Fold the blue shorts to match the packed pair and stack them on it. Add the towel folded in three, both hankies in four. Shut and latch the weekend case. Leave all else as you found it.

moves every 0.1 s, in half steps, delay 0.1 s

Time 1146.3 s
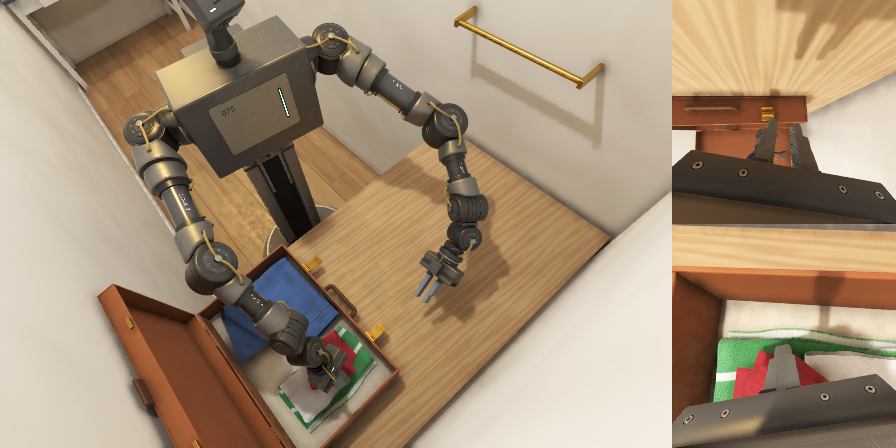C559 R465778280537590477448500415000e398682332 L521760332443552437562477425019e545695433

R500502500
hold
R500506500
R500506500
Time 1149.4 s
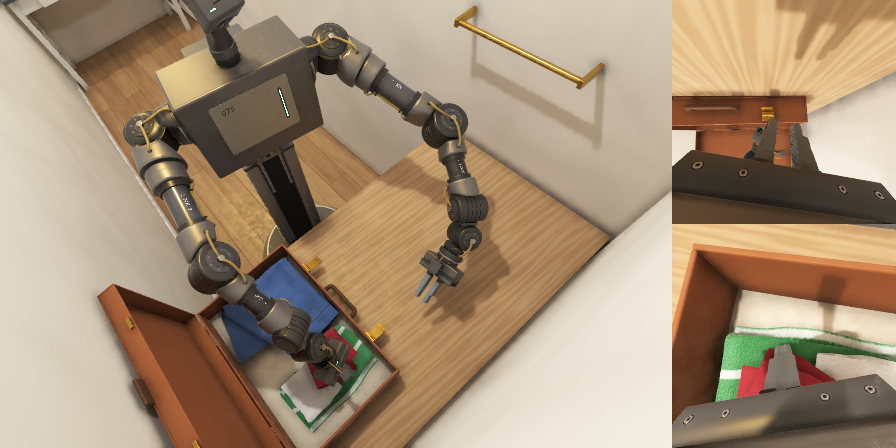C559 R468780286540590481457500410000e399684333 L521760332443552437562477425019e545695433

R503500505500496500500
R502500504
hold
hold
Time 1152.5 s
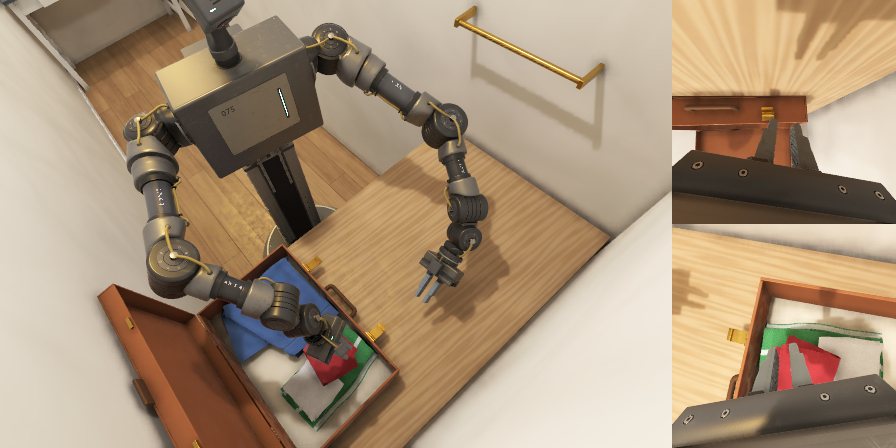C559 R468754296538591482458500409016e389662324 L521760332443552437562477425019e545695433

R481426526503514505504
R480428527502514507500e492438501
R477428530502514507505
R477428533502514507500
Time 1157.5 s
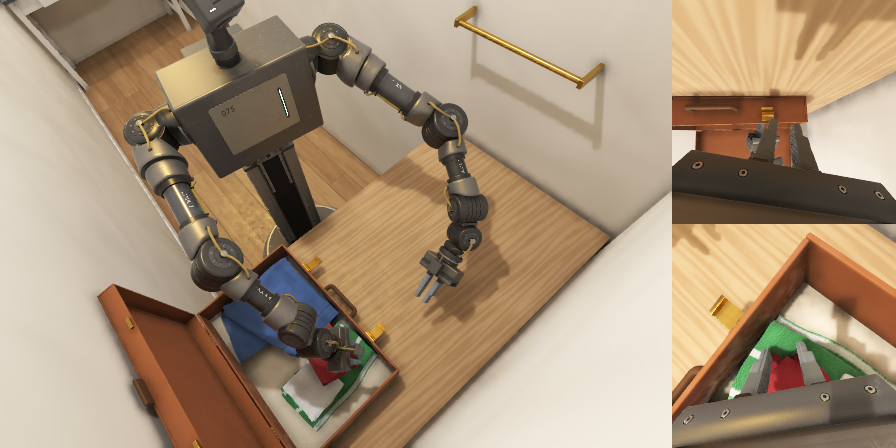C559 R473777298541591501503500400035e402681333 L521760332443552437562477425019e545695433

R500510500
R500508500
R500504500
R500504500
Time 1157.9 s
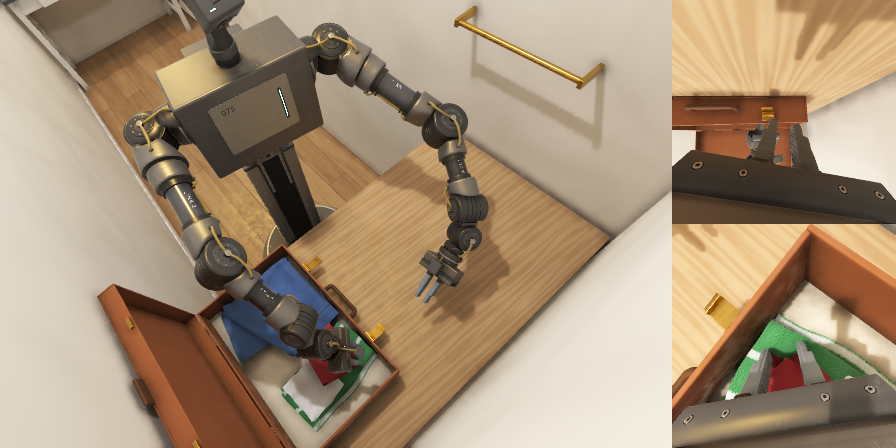C559 R474779298541591501503500400035e403683335 L521760332443552437562477425019e545695433

R498504499
R500504500
R500504500
R500504500
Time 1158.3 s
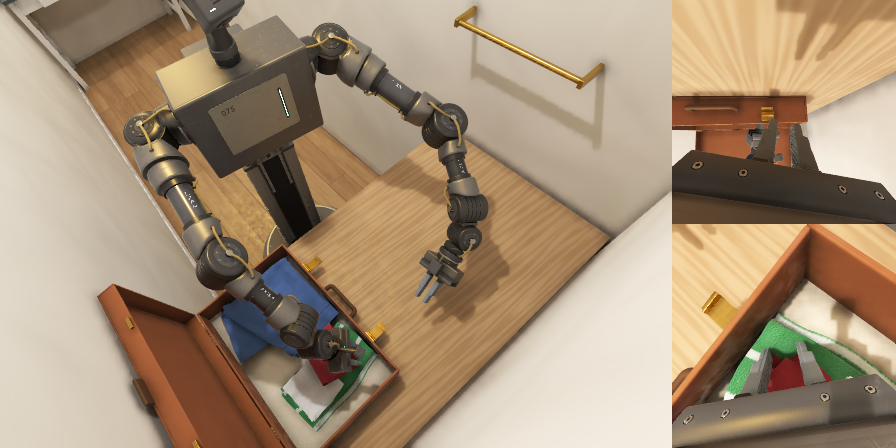C559 R474780298541591501503500400035e404684335 L521760332443552437562477425019e545695433

R499506502
R499506502
R500506500
R500506500
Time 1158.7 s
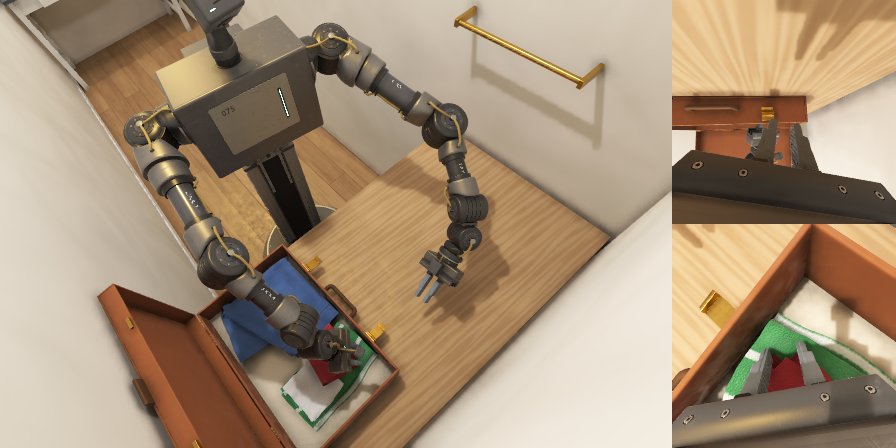C559 R473781298541591501503500400035e404685336 L521760332443552437562477425019e545695433

R500498500
hold
hold
hold
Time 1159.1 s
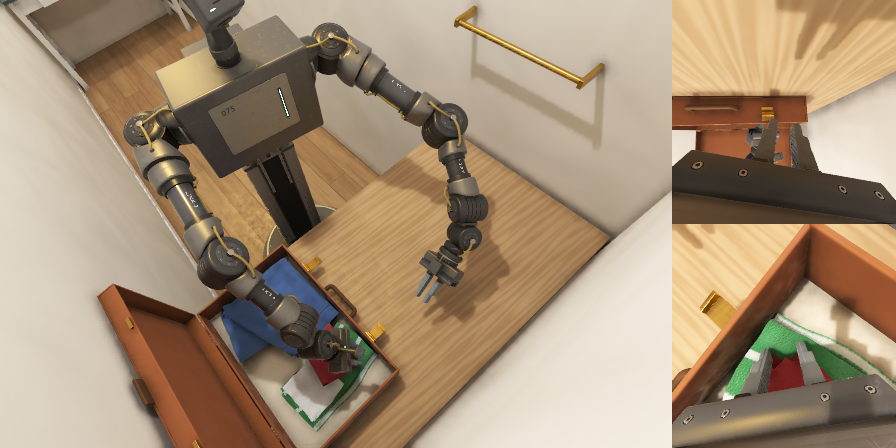C559 R473781298541591501503500400035e404685336 L521760332443552437562477425019e545695433

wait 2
R500500497500500500494
R500502497500500500490
R500502494
R500500494500500500490
R500500494500500500495
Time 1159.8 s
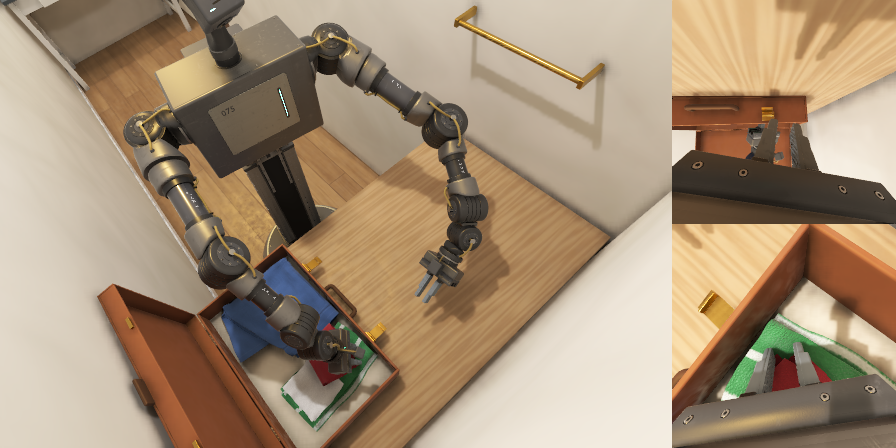C559 R473781297541591501503500400027e405685336 L521760332443552437562477425019e545695433

R500500494500500500490
R501500493
R501500493500500500497
R501500493
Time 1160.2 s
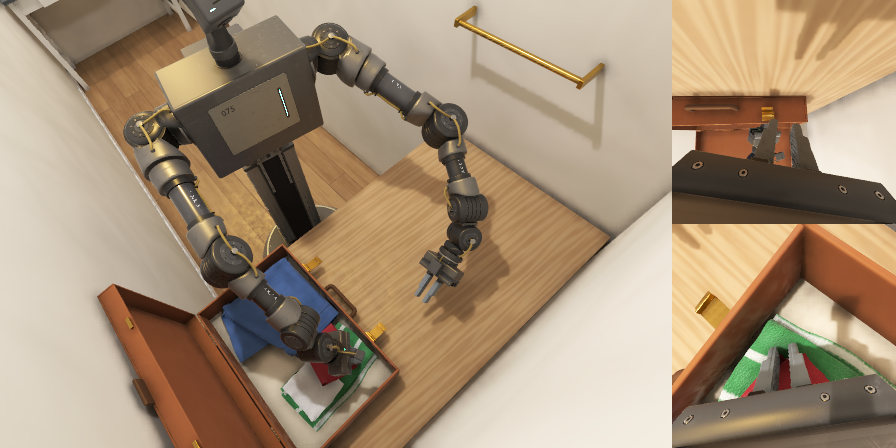C559 R473781296541591501503500400014e406686337 L521760332443552437562477425019e545695433

hold
R500500497
hold
hold
hold
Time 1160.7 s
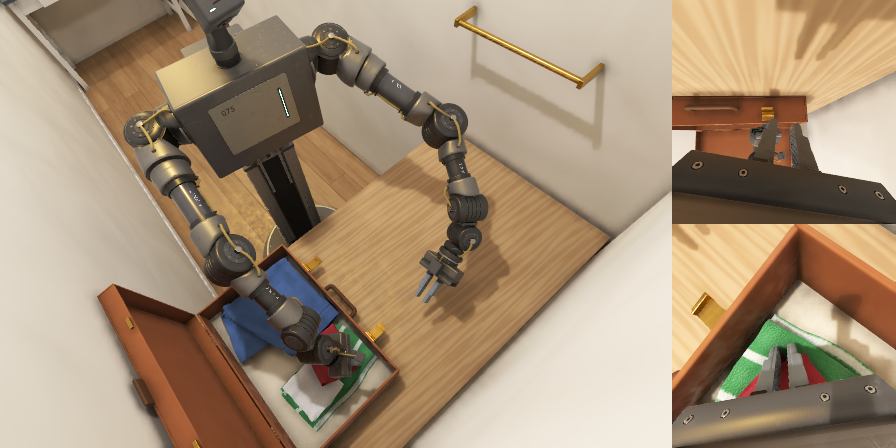C559 R474781295541591501503500400011e407687338 L521760332443552437562477425019e545695433

hold
R501488498
R501472498499500502503
R501452498497498503500
R497436500496496505510
R489422501492494506500
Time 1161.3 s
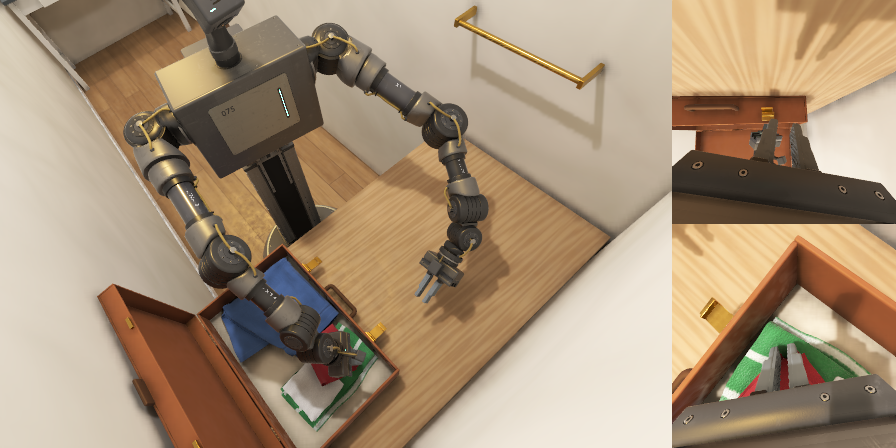C559 R474777295541591501503500400011e405682335 L521760332443552437562477425019e545695433

R480410502489492509507
R473408504488490511500
R469406503490490512505
R466410503491488513500
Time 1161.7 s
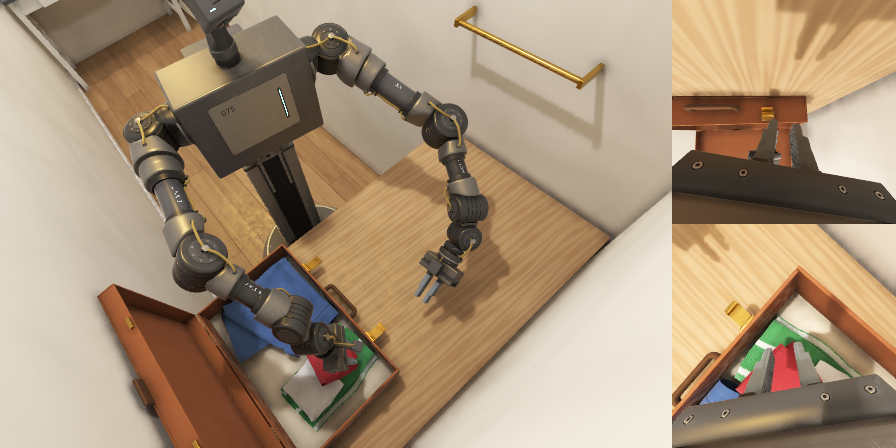C559 R471759295535594497509493401028e399665328 L521760332442552437562477425019e545695433

R467412501493486515506
R466412503496486517500e492430501
R465412501496486520505e493434505
R463412500496486520500e497430510
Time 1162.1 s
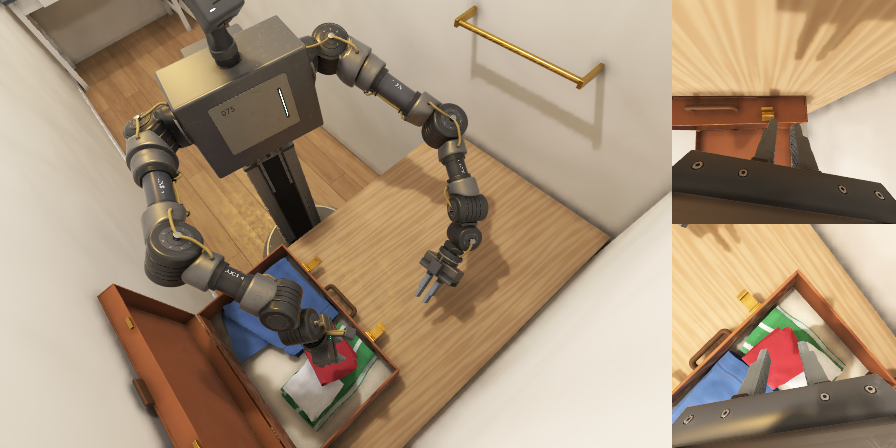C559 R464741296526596494518489402039e395648327 L521760332442552437562477425019e545695433

R462412499494484519505
R459414499497486519500
R456414499497486519505
R453414497497486519500
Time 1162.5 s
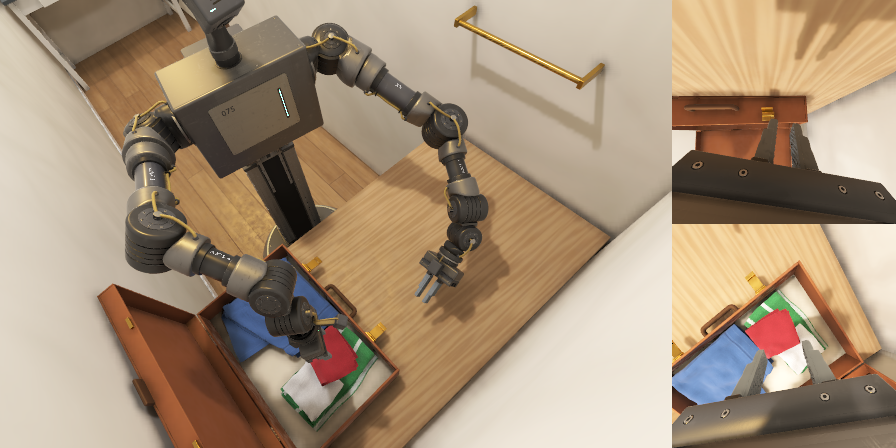C559 R457726296516598493528488405049e394634329 L521760332442552437562477425019e545695433

R453416497494486519504e496444517
R456422497496486517500e494454516
R460434498497488516500e496458517
R469452497498492512500
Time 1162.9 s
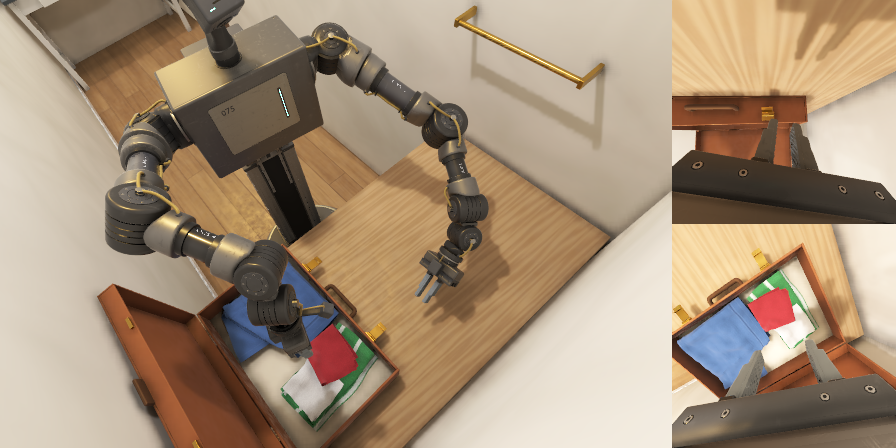C559 R447707295503599490540490409058e392622332 L521760332443552437562477425019e545695433

R477466499498494509500
R489482501
R496492499
hold
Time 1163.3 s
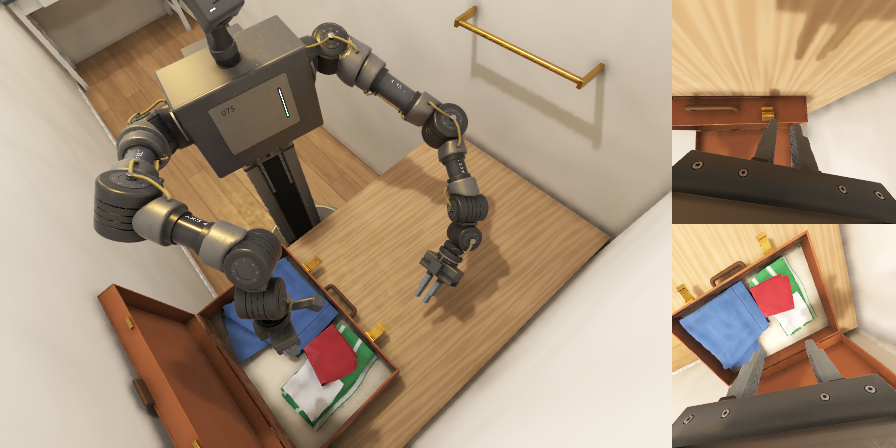C559 R442700295498599489545491411058e392616335 L521760332443552437562477425019e545695433

hold
hold
R494486500500498503503
R489470501499496504505
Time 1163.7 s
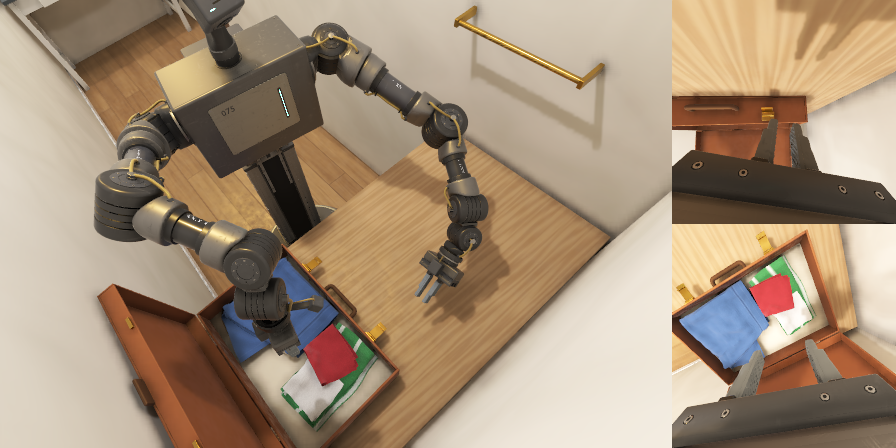C559 R442699295497599489545491411058e392616335 L521760332443552437562477425019e545695433

R480450499498494509500
R470438498497494510504
R463422495497492513500
R454420492496492515503
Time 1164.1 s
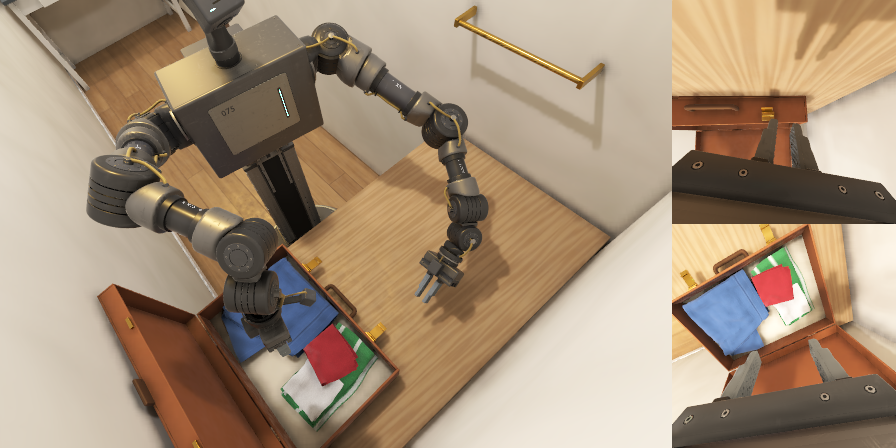C559 R438689294492599487549493413067e392611338 L521760332443552437562477425019e545695433

R448422490496490515500
R444430486497490516503
R440438484497490516500
R438448484496490517503e498466530
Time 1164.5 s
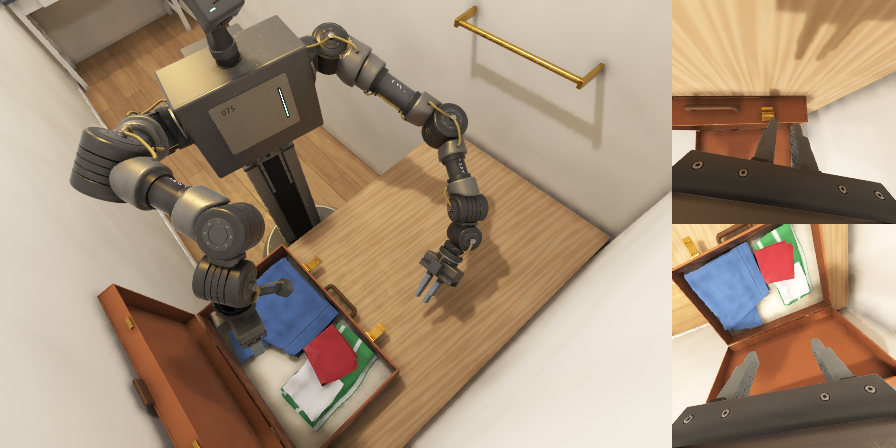C559 R427674292483597484555496417073e392602344 L521760332443552437562477425019e545695433

R436458482494490516500e486470520
R433464483496492515500e478480507
R427470478495494512500e465486494
R421476472495494512503e458490491
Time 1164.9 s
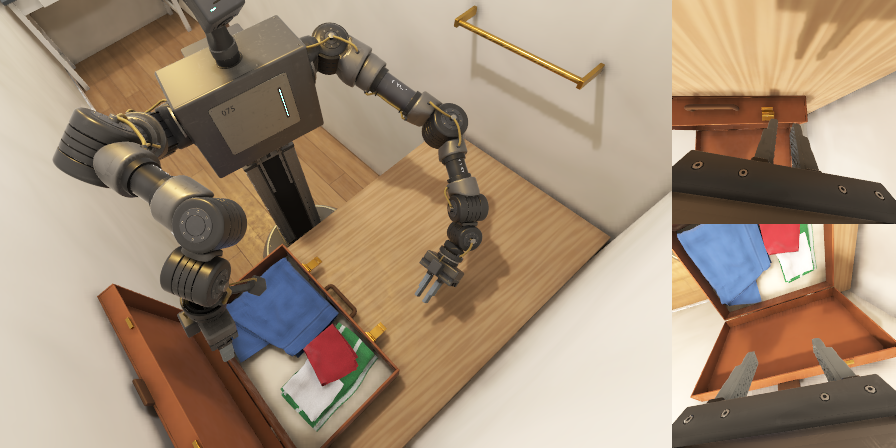C559 R415666289475595480560499420076e390596348 L521760332443552437562477425019e545695433

R424482472495494512500e454494490
R431486476495494509500
R446492480496496507500
R462496486498496506500
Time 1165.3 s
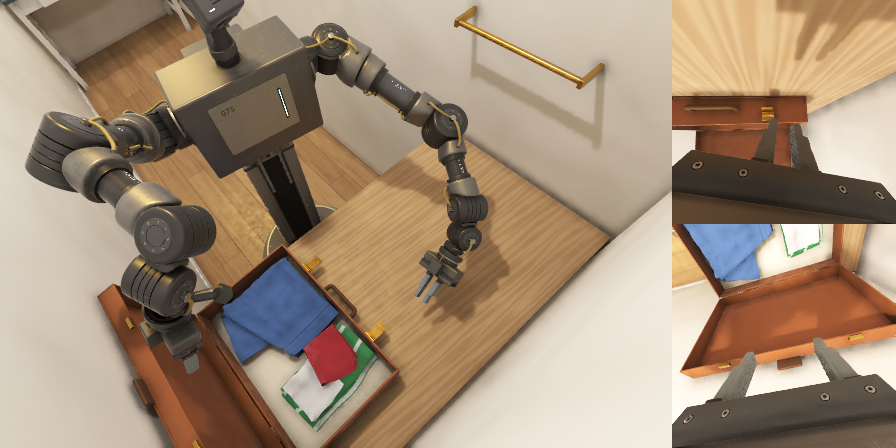C559 R400662283469592476564501423079e381594346 L521760332443552437562477425019e545695433

R481498492
hold
R500500500
hold
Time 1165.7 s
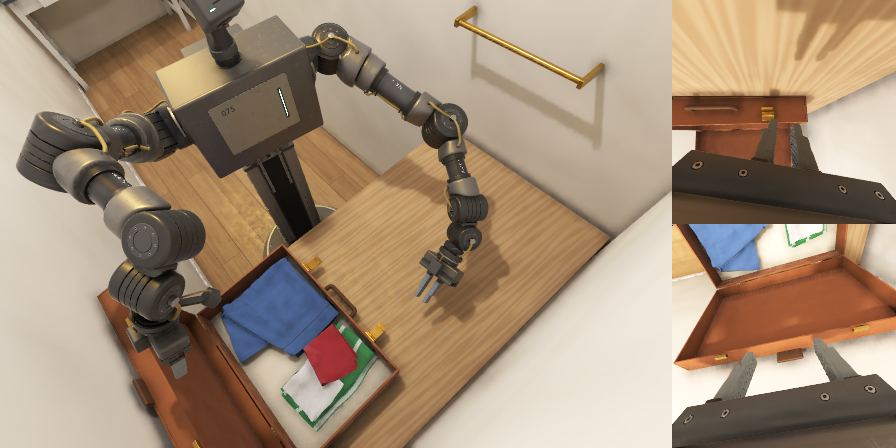C559 R396662282468591475565502424079e378594346 L521760332443552437562477425019e545695433

hold
R494502495
R488504490499500502500
R479510482
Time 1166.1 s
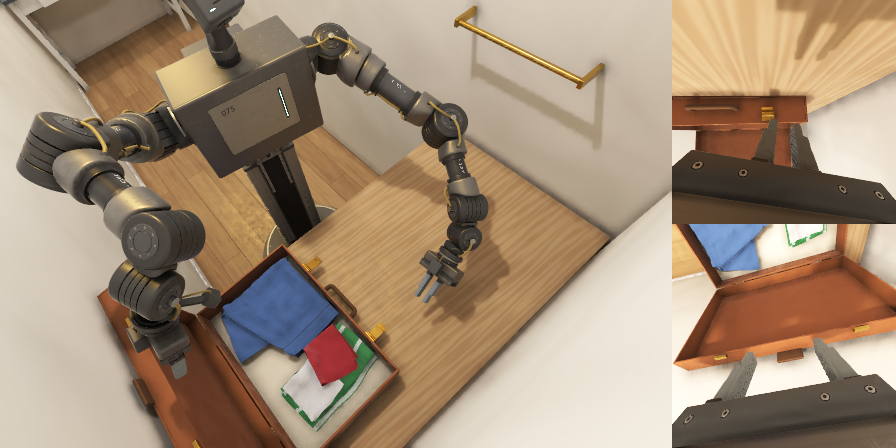C559 R396662281468591475565502424079e378594345 L521760332443552437562477425019e545695433

R471514475496500502500
R463518469495500503500
R459518468495500503500
R462516470495500503500
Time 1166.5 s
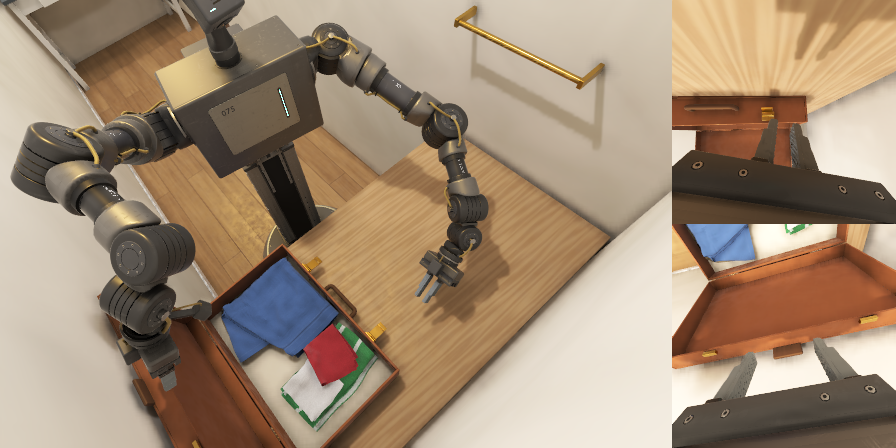C559 R390665276466590472565501424079e374596343 L521760332443552437562477425019e545695433

R468514473
R476512479497500503500
R482508484497500503500
R491504492
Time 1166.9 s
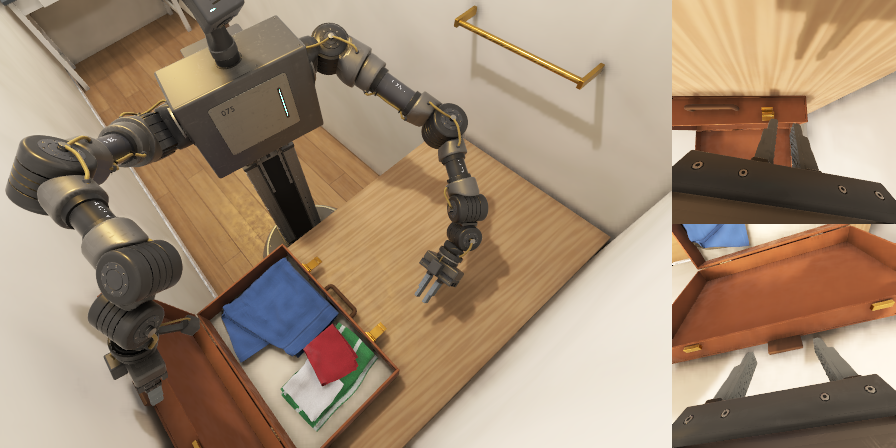C559 R383668271464589470565500424079e370599339 L521760332443552437562477425019e545695433

hold
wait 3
R498500499
R497502497
R495504496
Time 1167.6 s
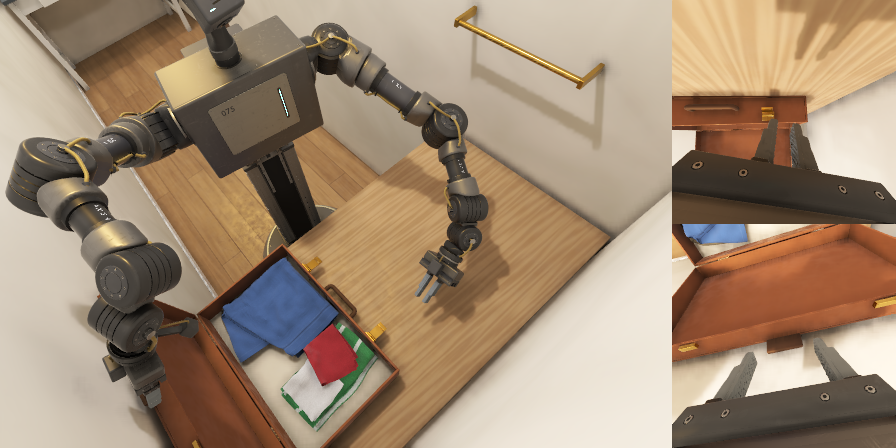C559 R383668271464588470565500424079e370600339 L521760332443552437562477425019e545695433

R494504495
R492506494
R492508494
R493508496
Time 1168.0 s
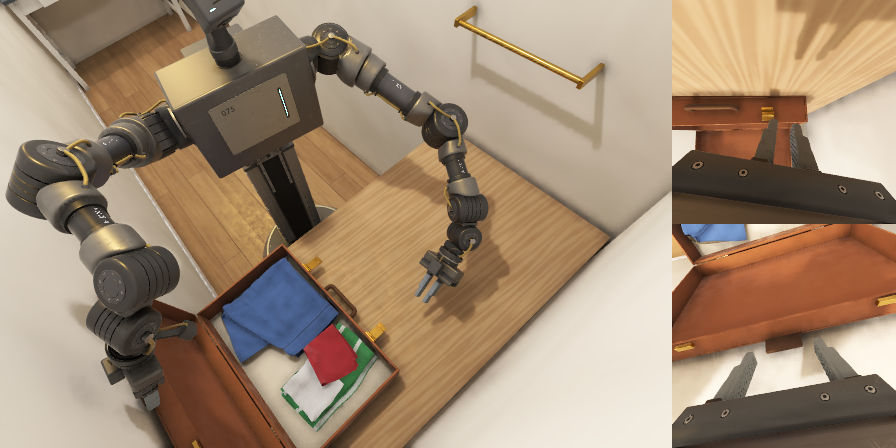C559 R382669270464588470565500424079e369600338 L521760332443552437562477425019e545695433

R493508496
R494508495
R494510495
R495510496
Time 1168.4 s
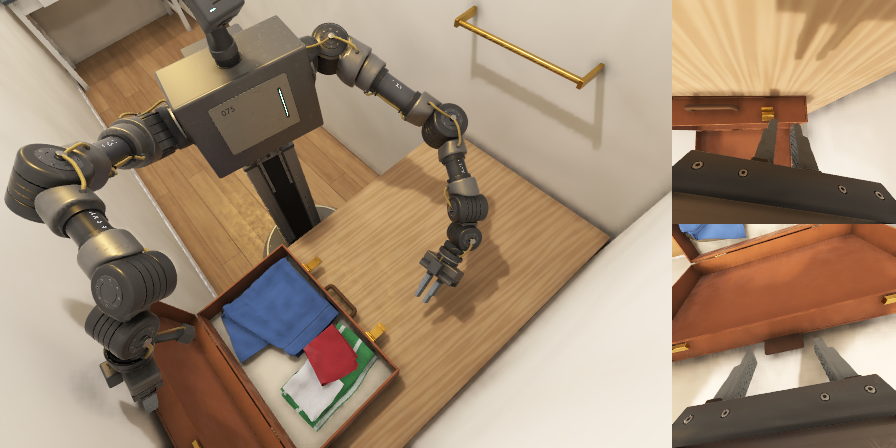C559 R380671269464588470565500424079e368601337 L521760332443552437562477425019e545695433

R495512496
R495510496
R497512497
R496510499
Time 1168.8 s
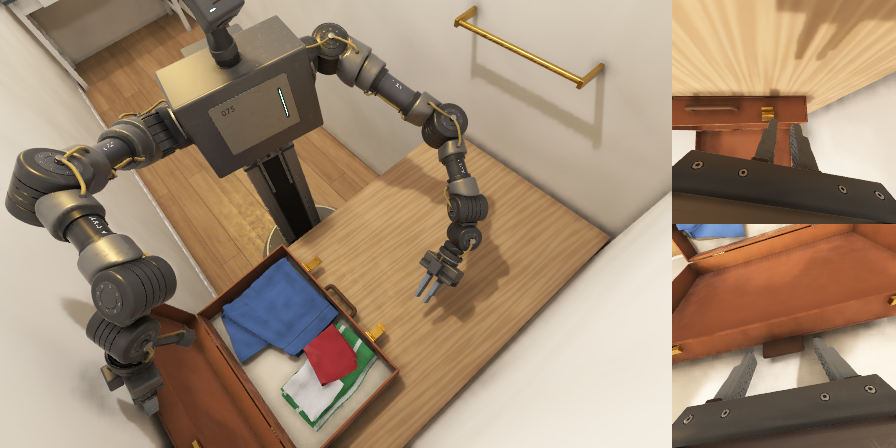C559 R380673268464588470565500424079e367603336 L521760332443552437562477425019e545695433

R496512499
R497510497
R498512499
R498510499
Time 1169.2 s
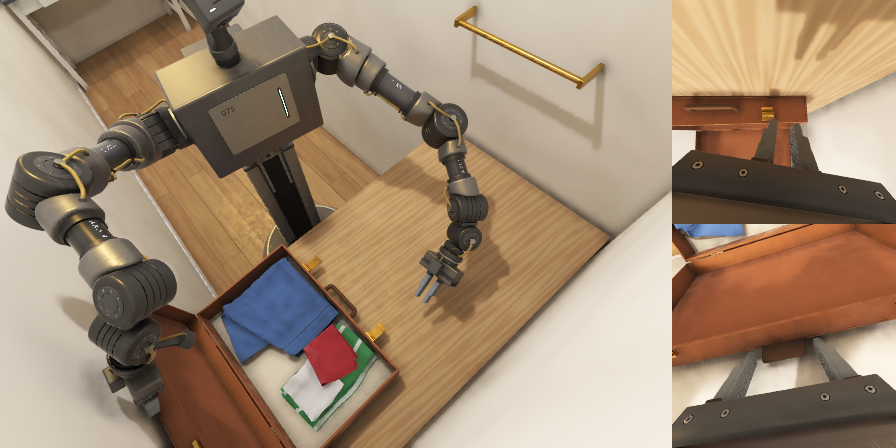C559 R379675267464588470565500424079e367604335 L521760332443552437562477425019e545695433

R500508500
hold
hold
hold
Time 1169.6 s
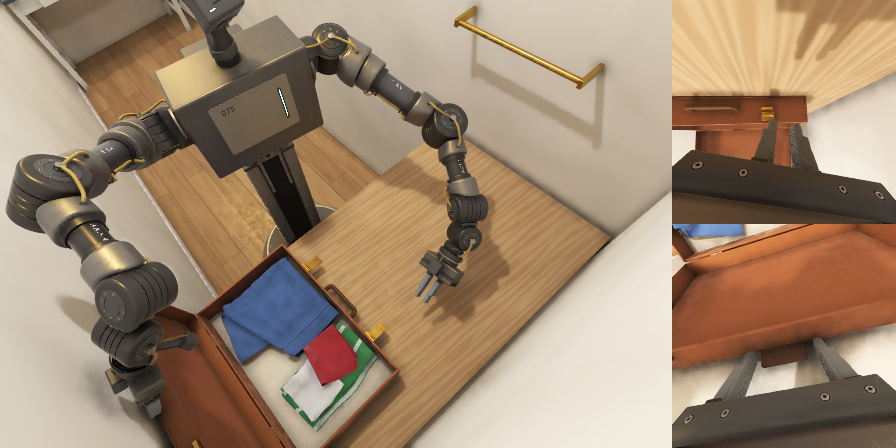C559 R379677267464588470565500424079e366604335 L521760332443552437562477425019e545695433

R499500502
R497500500
R496502499
hold
R496502499
R496502499
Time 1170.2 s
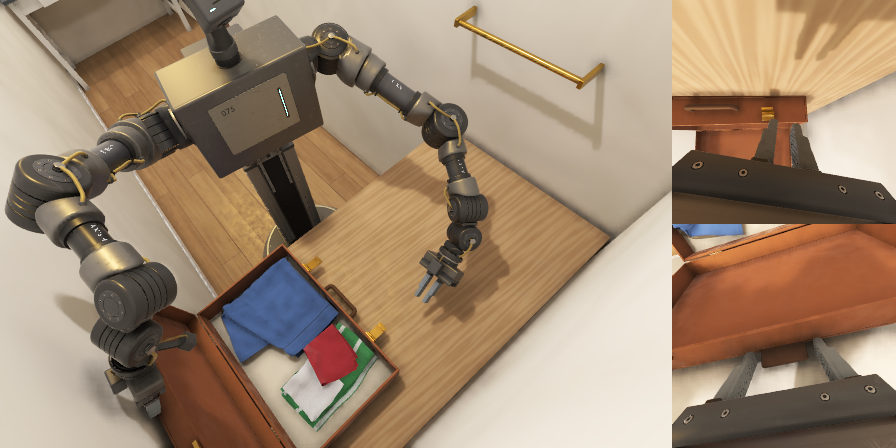C559 R378677267464588470565500424079e366604335 L521760332443552437562477425019e545695433

R496502499
R500500500
hold
hold
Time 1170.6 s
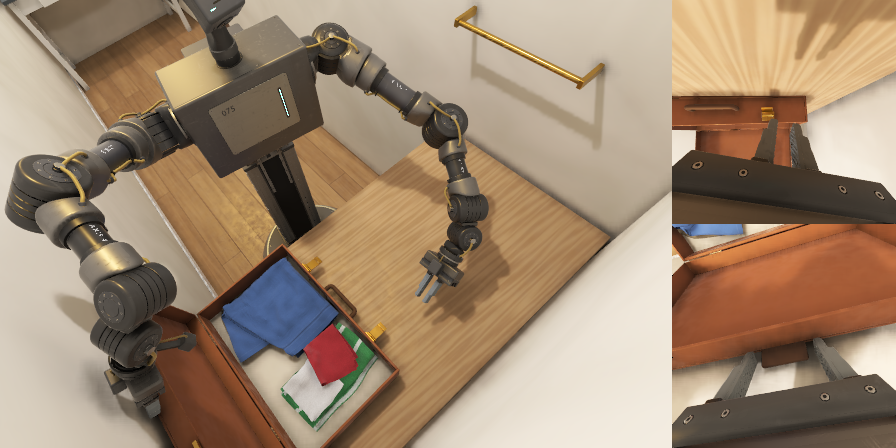C559 R378677267464588470565500424079e366605335 L521760332443552437562477425019e545695433

hold
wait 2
R499498502500500500493
hold
hold
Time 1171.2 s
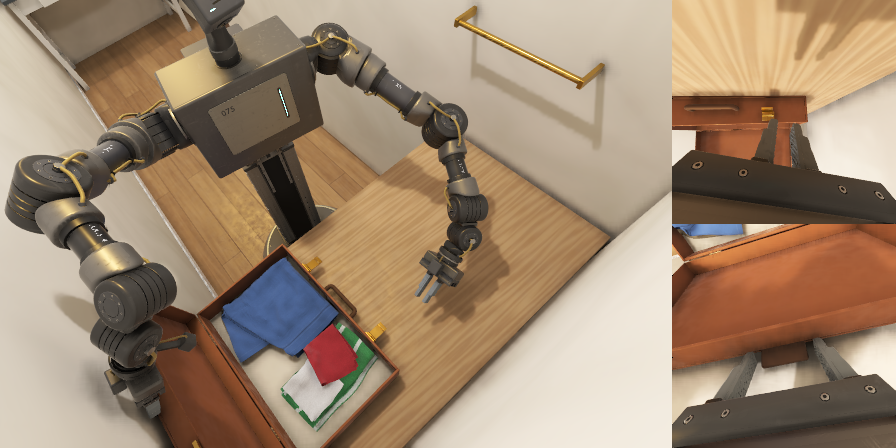C559 R378677267464588470565500424079e366605335 L521760332443552437562477425019e545695433

R500500500500500500493
hold
R500500500500500500495
hold
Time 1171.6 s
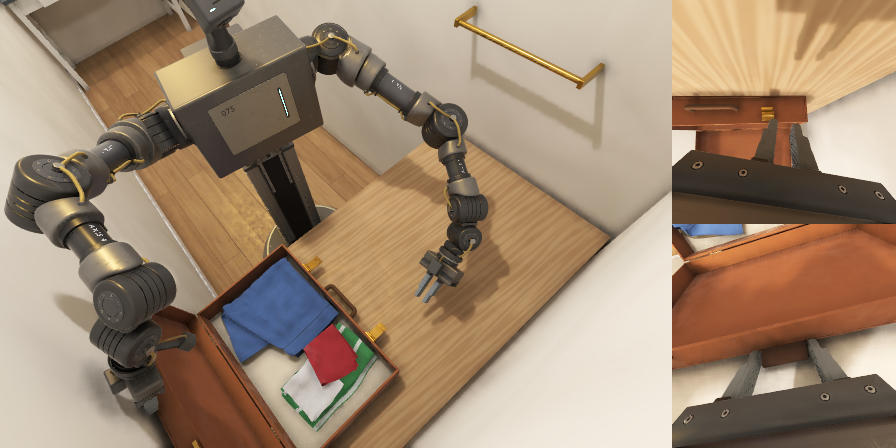C559 R378677267464588470565500424065e366604335 L521760332443552437562477425019e545695433

R499500502500500500493
hold
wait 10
R502498504
R506498505
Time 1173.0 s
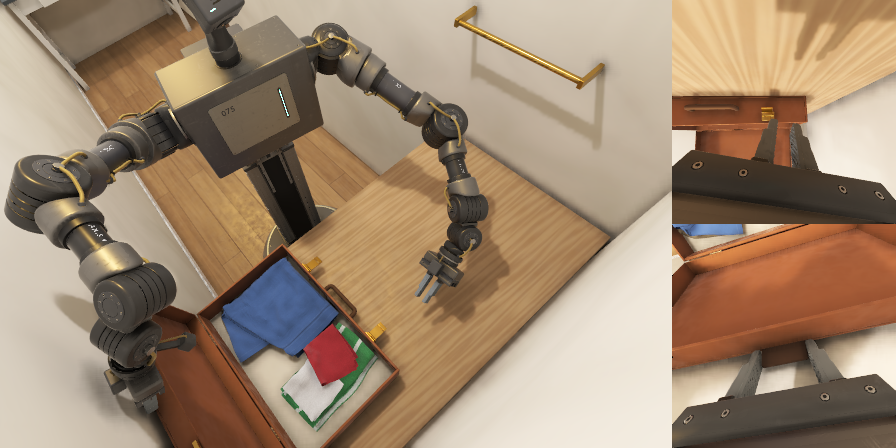C559 R378677267464588470565500424060e366604335 L521760332443552437562477425019e545695433

R511496509
R515496516
R522494521
R528492526
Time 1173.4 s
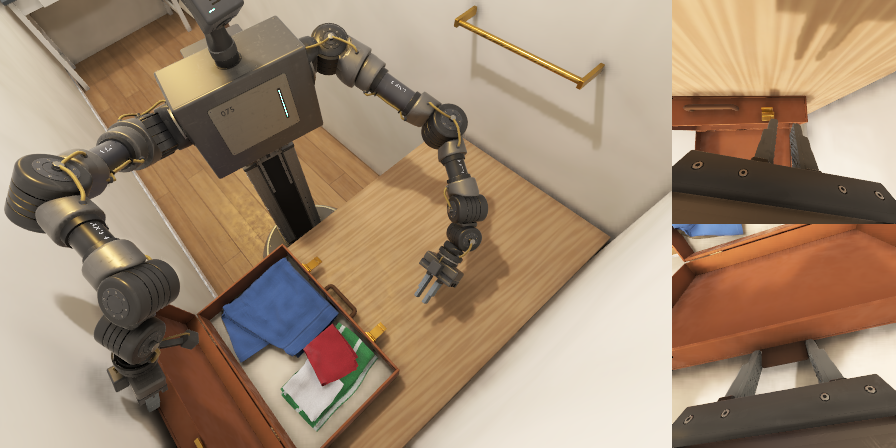C559 R379677268463588469565500424060e366604335 L521760332443552437562477425019e545695433

R531492529
R532494530503500497504
R534494531e515482516
R535494533e520482517
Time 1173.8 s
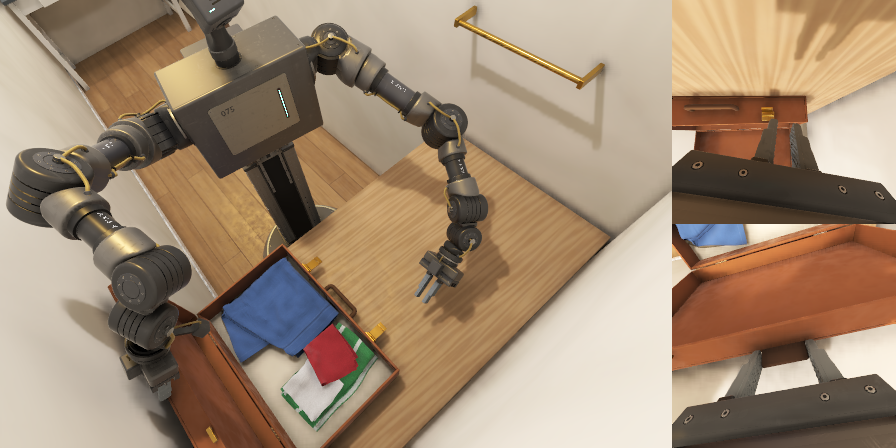C559 R385676273464588469565500424060e368602337 L521760332443552437562477425019e545695433

R534496531
R532496530
R531498529
R528498526
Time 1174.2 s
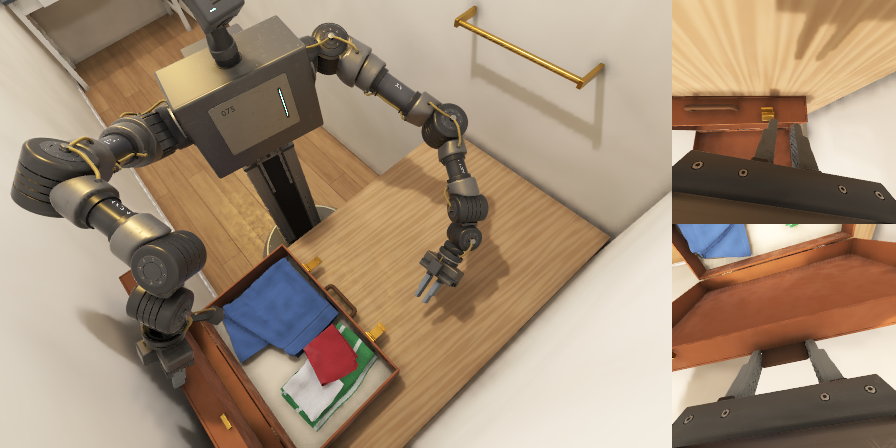C559 R391676278464588469565500424060e371600339 L521760332443552437562477425019e545695433

R526498522
R521498518e514490512
R517498514e515488513
R512498510e511488512
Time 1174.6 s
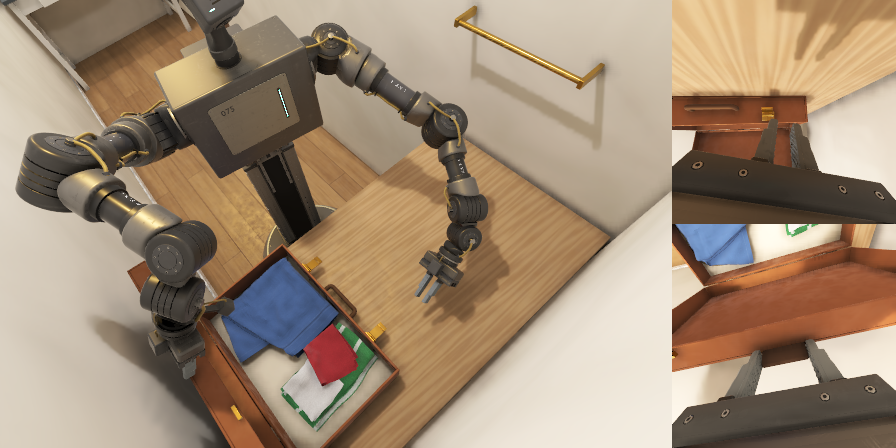C559 R395676281464588469565500424060e374599340 L521760332443552437562477425019e545695433

Re505494507
hold
hold
hold
R505498504
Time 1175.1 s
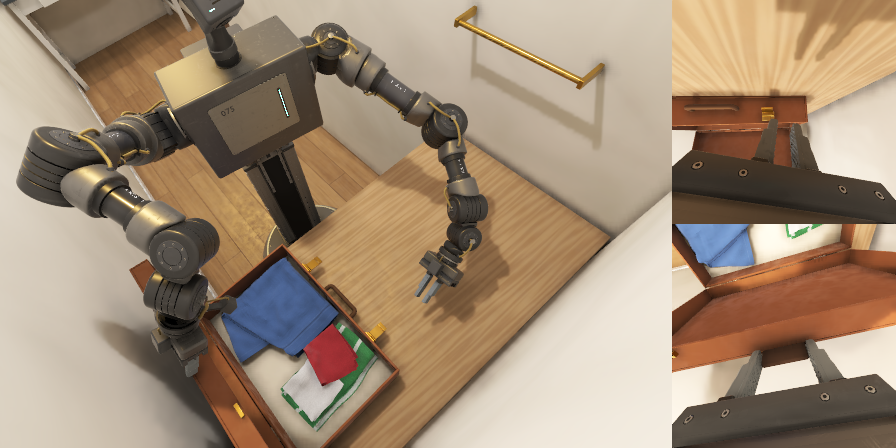C559 R395676282464588469565500424060e376597342 L521760332443552437562477425019e545695433

R508498506
R511498509
R515498513
R520500517
R523500519503500497500
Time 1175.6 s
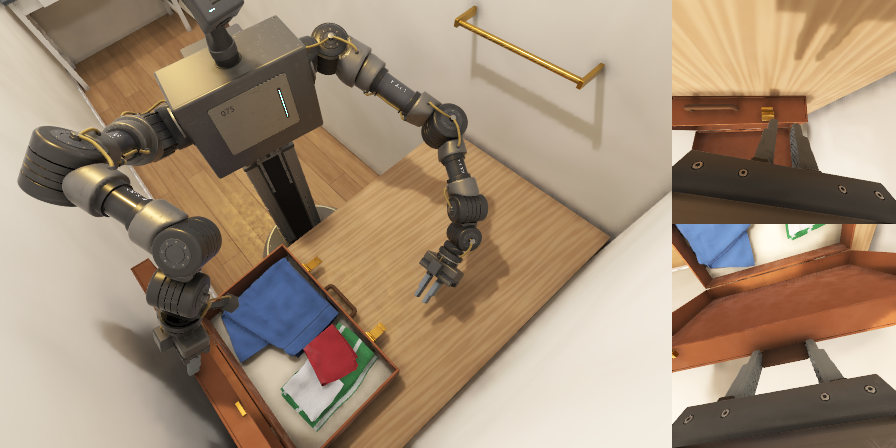C559 R397676283464588469565500424060e376597342 L521760332443552437562477425019e545695433

R526500522
R529502525
R532504527
R537504531503500497500
